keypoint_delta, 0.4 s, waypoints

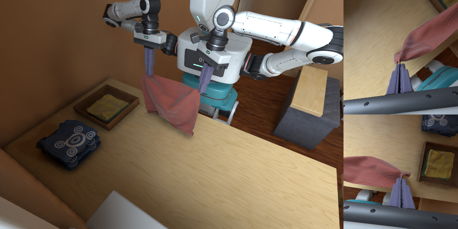R -101 428 695, -9 99 -15, -86 0 50, 2. L 119 426 565, -16 98 -7, -45 -1 89, 2. Base. Camera 690, 0 71 70, 100 0 0

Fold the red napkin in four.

R484529476503499492495499496 L487529474493499502497499494 B500500500
